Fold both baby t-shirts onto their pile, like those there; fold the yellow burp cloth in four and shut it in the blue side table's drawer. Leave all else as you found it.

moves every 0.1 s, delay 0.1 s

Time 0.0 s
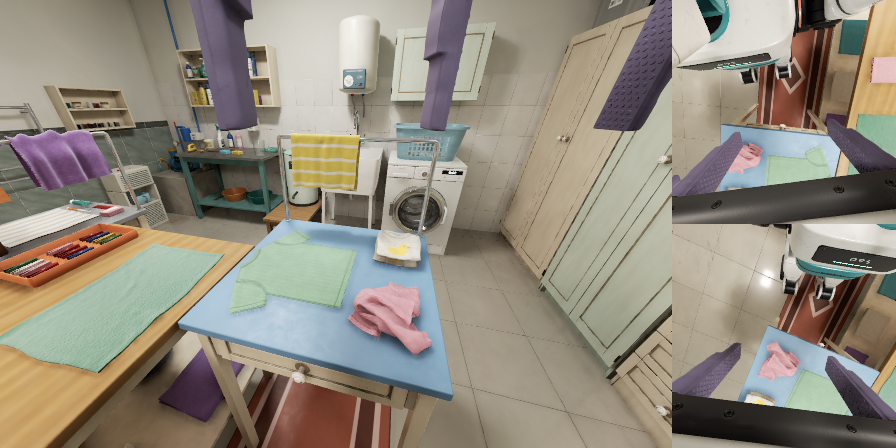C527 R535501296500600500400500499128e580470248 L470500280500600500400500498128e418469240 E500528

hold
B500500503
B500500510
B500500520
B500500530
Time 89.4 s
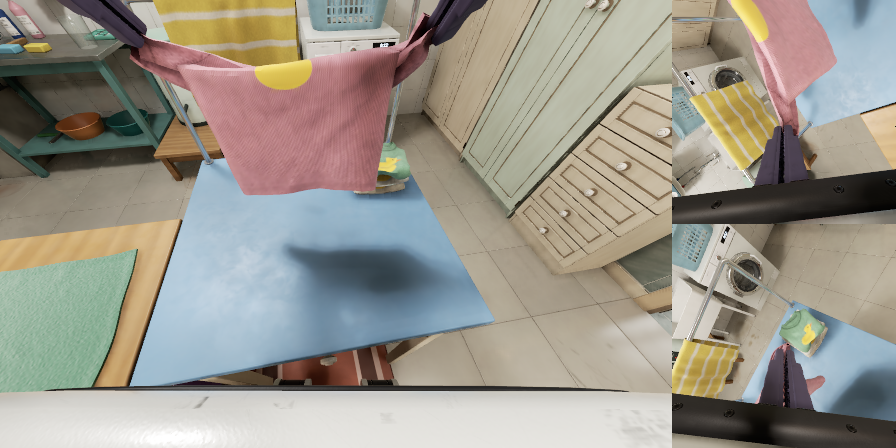C551 R529515334494574567545562435003e601474260 L443515331500573568470565430003e379496260 E500552

hold
B500500507
B500500522
L499500500 B500500540
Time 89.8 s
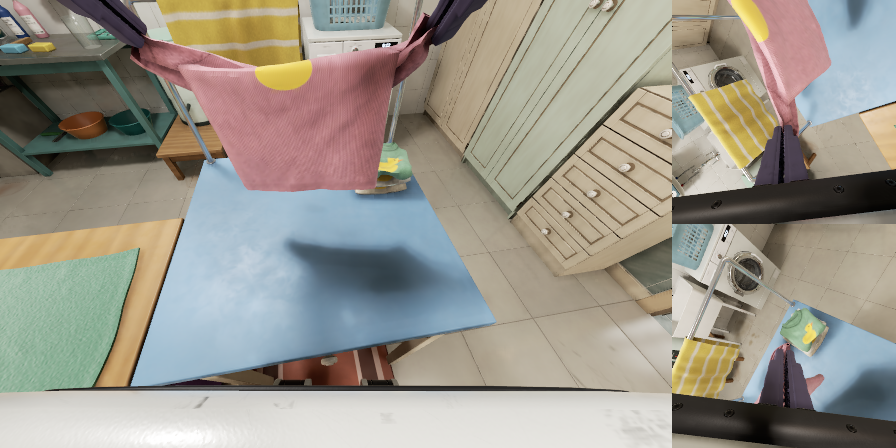C551 R529515334494574567545562435003e601474259 L443515331500574568469565430003e380496261 E500552

R499500500 L498500500 B500500551
R499500500 B500500554
B500500549
R500500500 B500500535
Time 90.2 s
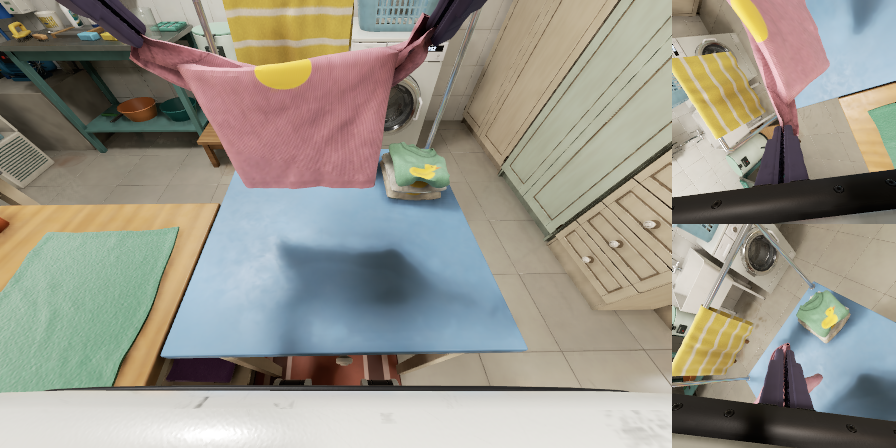C551 R529515334494574567545562435003e602474258 L443515331500573568470565430003e380496262 E500552

B500500517
R502500500 L502500500
hold
hold
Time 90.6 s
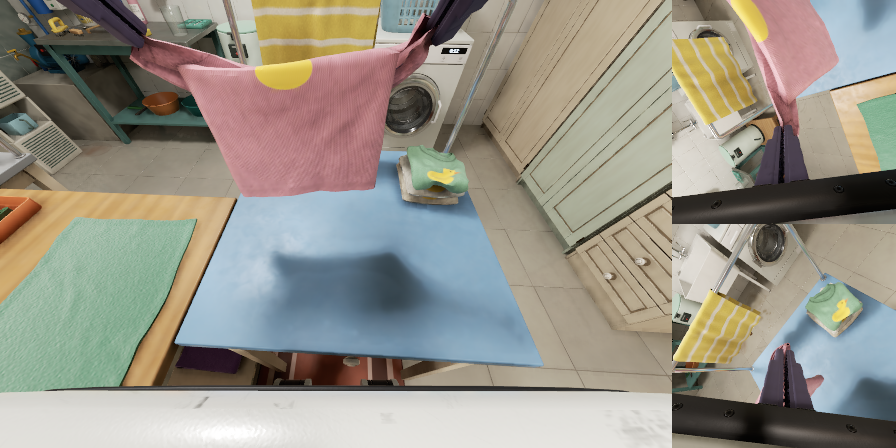C551 R529515334494574567545562435003e601474260 L443515331500573568469565430003e379496260 E500552

hold
hold
hold
hold
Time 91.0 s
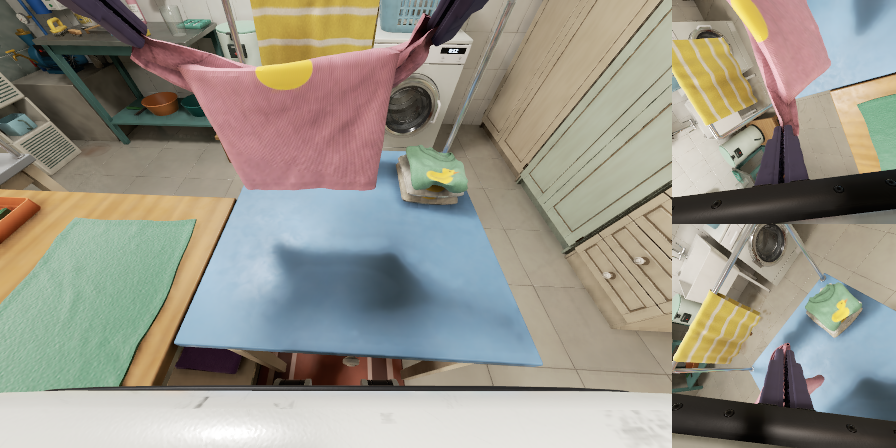C551 R529515334494574567545562435003e601475260 L443515331500573568469565430003e379496260 E500552

hold
hold
hold
hold
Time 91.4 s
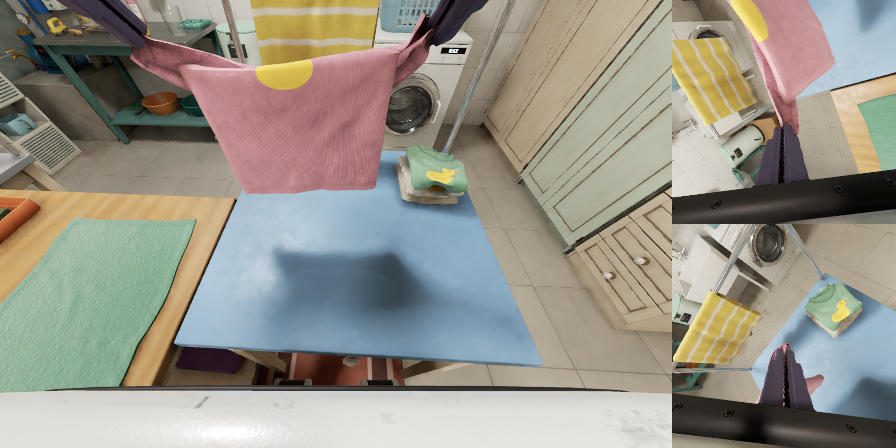C551 R529515334494574567545562435003e601475260 L443515331500573568469565430003e379496260 E500552

hold
hold
hold
hold
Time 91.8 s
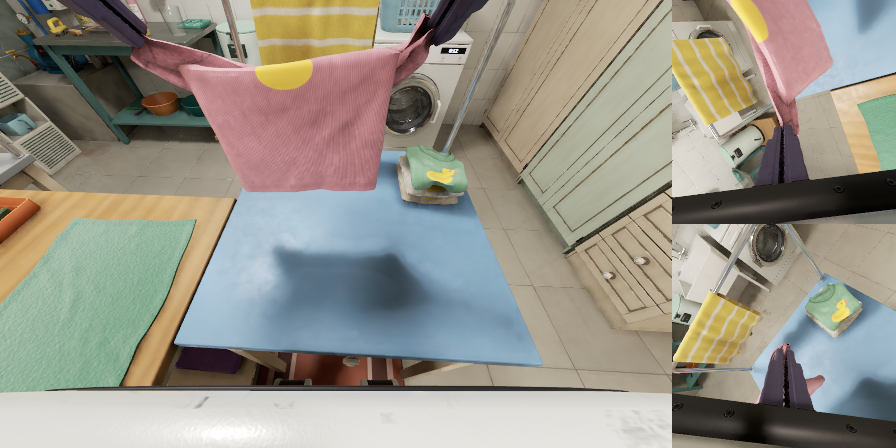C551 R529515334494574567545562435003e601475260 L443515331500573568469565430003e379496260 E500552

hold
hold
hold
R502503507 L502503508
R504506515 L504506516
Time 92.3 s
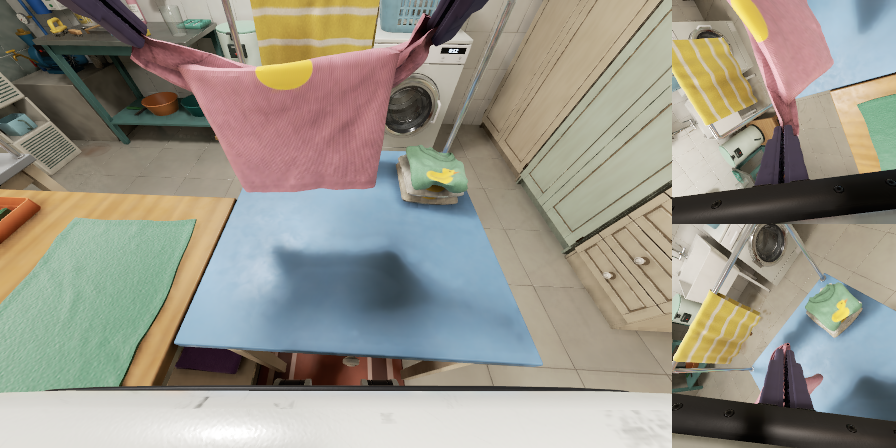C551 R529515334494574567545562435003e601475260 L443515331500573568469565430003e379496260 E500552

R505509520500501499500 L505509523
R506510522 L505509526500500499500
R506510525 L505510528
R507512527501501499500 L507511530
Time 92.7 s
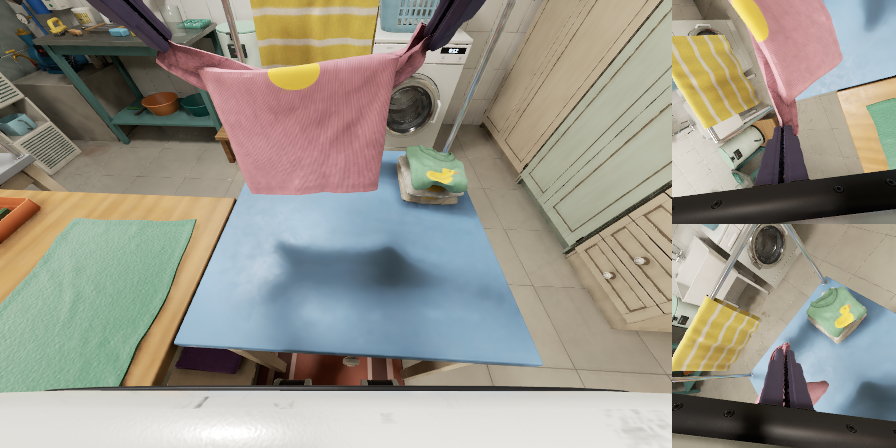C551 R531518342495574567545561435003e601476264 L445518340500574567470564430003e382497265 E500552

R507513529 L508512532
R507512530500501499500 L507512534e511501515
R508513531500501499500 L507512535500500499500e512501515
R508513531501501499500 L507512535
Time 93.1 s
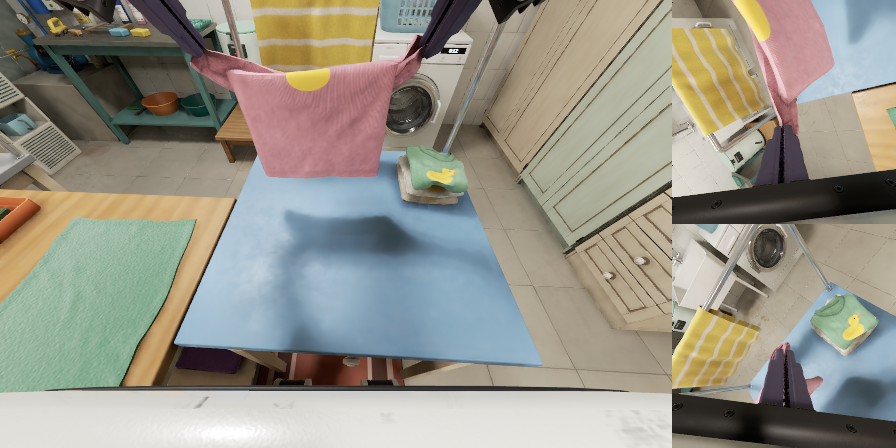C551 R534524355497575566545560434003e599480270 L448524355501574567470564429003e387498272 E500552

R508513531501501499500 L508513534501500499500
R507513530501501499500e491506513 L508512534
R507513529500501499500 L507511533
R507511527500501499500 L506511531500500499500
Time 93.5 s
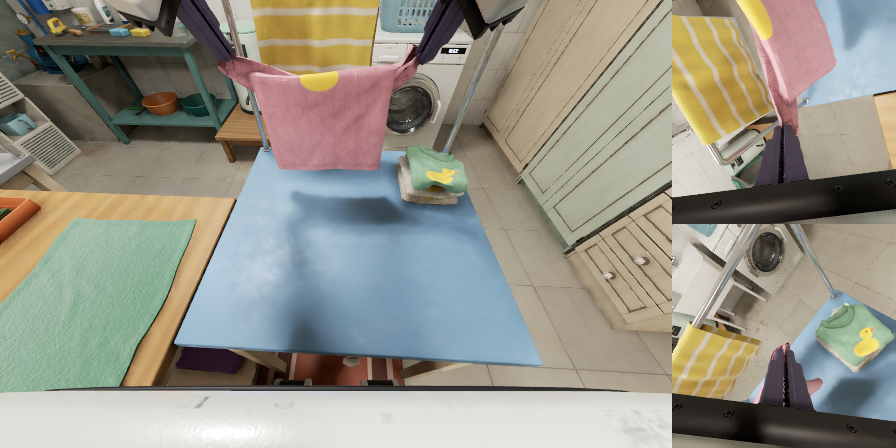C551 R537530369500574567545560433003e595483276 L451529370501574567471564429003e394499280 E500552

R507511525 L506511528
R506510523501501499500 L506509525
R505508520 L505508522
R504507516 L503508518
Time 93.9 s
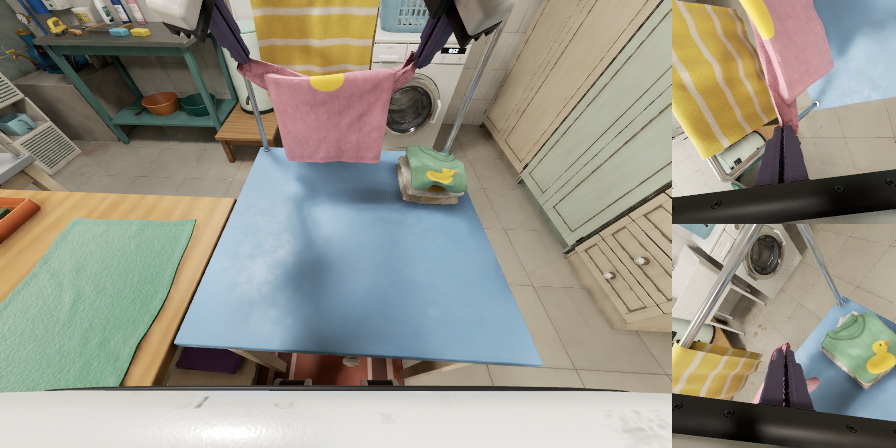C551 R540535380502575566545559433003e592487282 L454534383502575566471564429003e401502287 E500552

R502511508 L502510510
R501514500 L501513501
R500516497 L500515497
R499516496 L499516496500500499500
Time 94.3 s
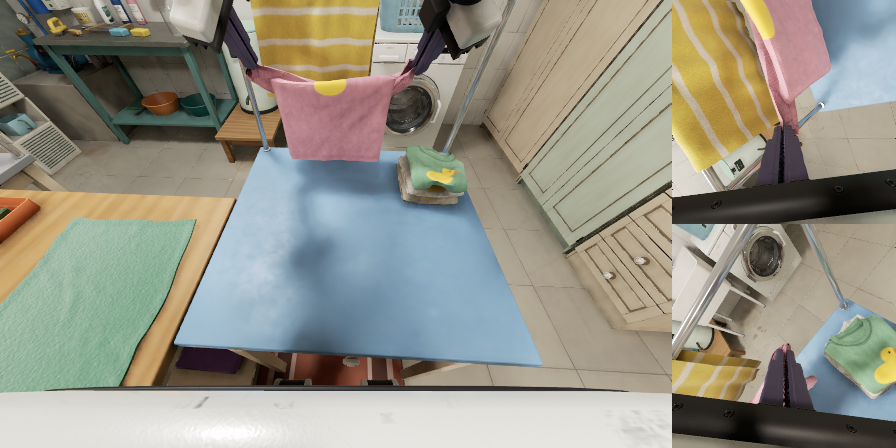C551 R541540384502574567545559433003e591489285 L455539388502574567471564429003e403504289 E500552

R499518490 L499518490
R500519482e508497493 L499520482500500499500e485503492
R500518478501501500500 L499519479
R499518478 L499519478501499499500
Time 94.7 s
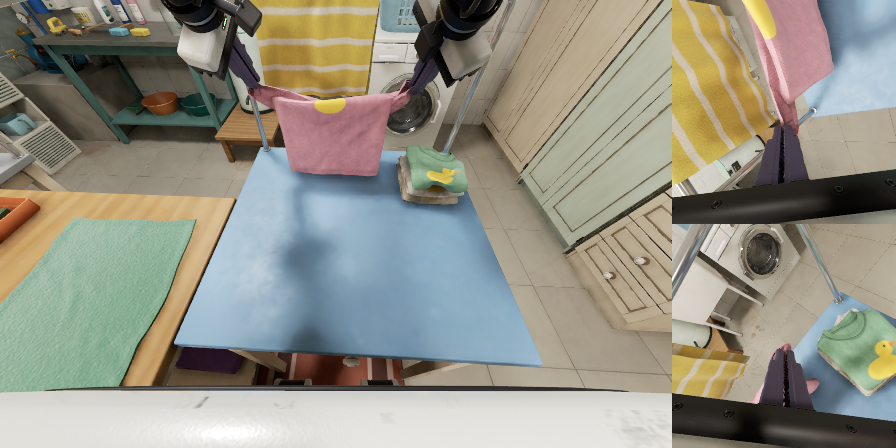C551 R541548380502574567544559433003e594490283 L455547383503574567472565429003e398507287 E500552

R499520479 L498521479
R499520479500500501500 L499520479
R500519479 L499519479500499499500
R500520479e511512500 L499520479
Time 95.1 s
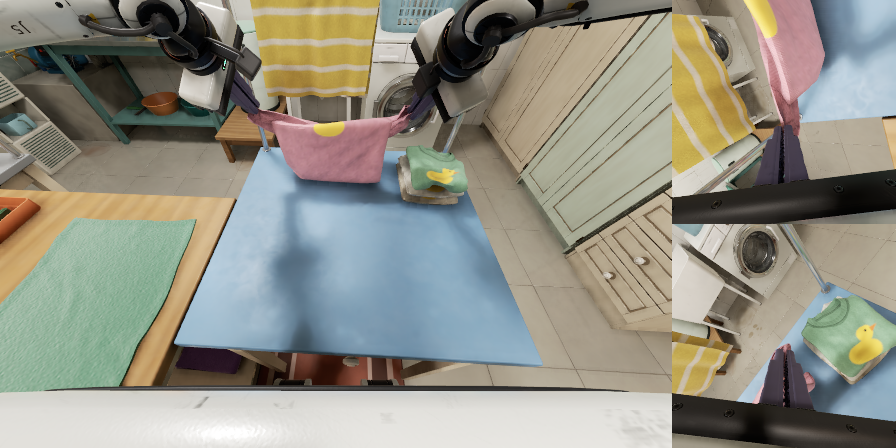C551 R541557370502573568543560433003e598490281 L454556374503573568473566430003e392510284 E500552

R499520479500501500500e511514502 L498520479
R499520479e510514503 L499520479500499500500
R499519479e511516503 L499520479500499499500
R499520479501500500500e509515502 L499520480
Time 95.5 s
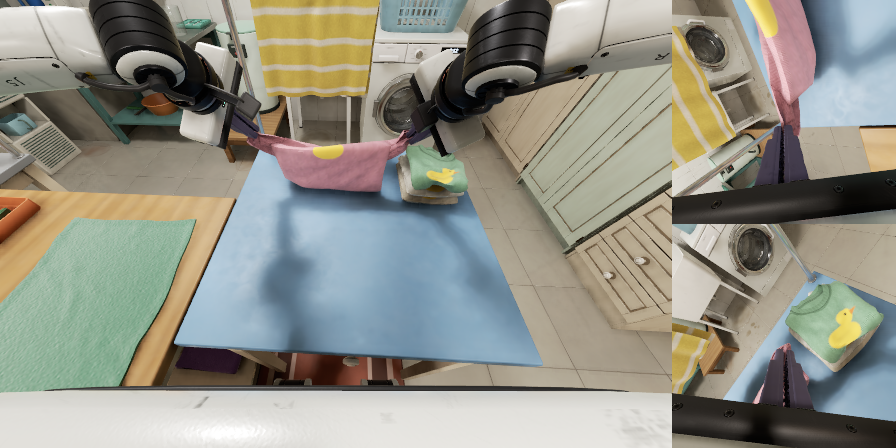C551 R541565361503573568543561433003e603496281 L454565364502573568475567430003e387513281 E500552

R500520479e509517502 L499520480500499499500
R500519479e510519503 L499520479
R499519480500501501500e508522505 L499520479
R499520480e507521505 L498520479501499499500
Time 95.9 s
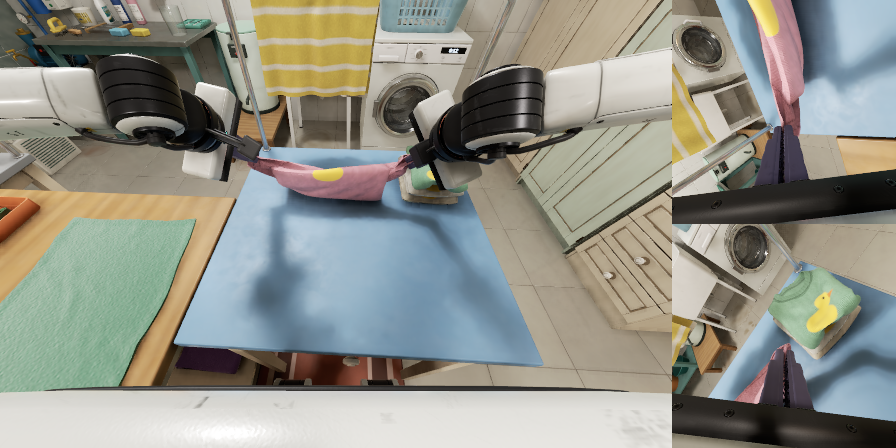C551 R540574351503572569543562434003e607503283 L454574355503573569477567430003e383517278 E500552

R499520479e505523505 L499520479
R499519479501500500500e506523504 L499520479
R500520479e504526504 L499520479
R499520479e505530504 L499520479500499499500
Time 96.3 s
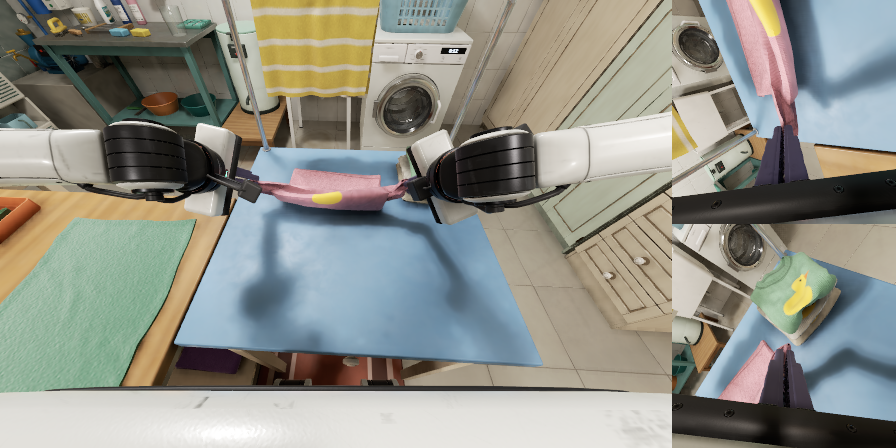C551 R540583342503572570541563434003e610513285 L453583346503572570478568431003e381521276 E500552

R499520479500501501500e505533503 L498519480
R499519479501501501500e503535502 L499520479
R499519479e502535501 L499520479501499499500
R499518481e500527500 L499518481e498509499
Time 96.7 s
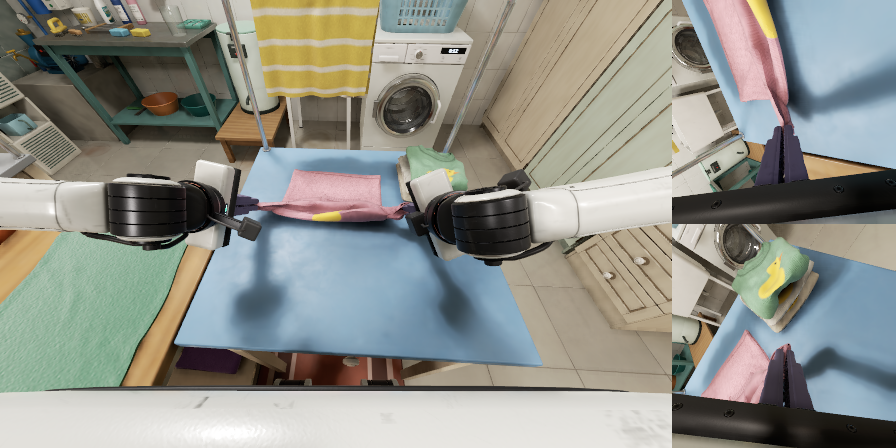C551 R540592333503571570540563434003e612528286 L453592336503572570479569430003e379526275 E500552

R500511489 L499511488e500505500
R500504496 L500504496
R500501499500500500500
hold
